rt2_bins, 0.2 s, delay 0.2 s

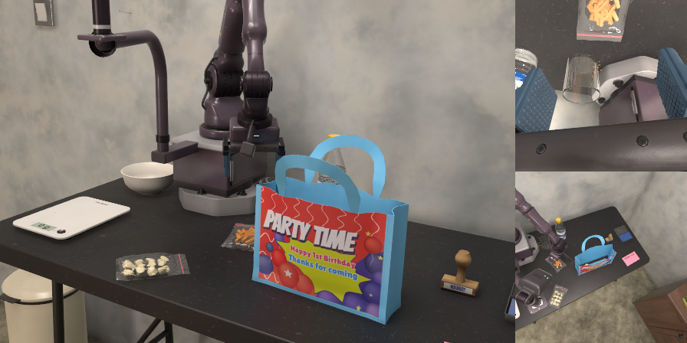R 209 -218 177, -13 19 -97, -83 -56 0, 94. Camera 762 -1182 504, -47 83 -29, 87 50 2

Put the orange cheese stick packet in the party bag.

0 123 135 103 126 127 112 1
